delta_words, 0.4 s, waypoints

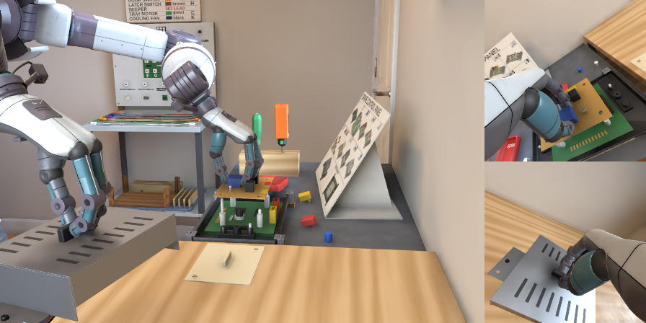R -223 245 671, 6 100 -2, 87 -7 -49, 4, tips 22 48 153, 33 72 154, 9 73 154. L -25 364 1266, 0 100 0, -99 0 15, 26, tips 22 -34 153, 34 -80 155, 9 -81 154. Base. Camera 448, -1 25 97, 100 2 0

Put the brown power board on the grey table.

R up 1 tipaway 0 close 4t505529488i497484493m499488495 L right 7 up 22 near 6 tipaway 0 close 15t503471490i497517494m499513494 B500500500
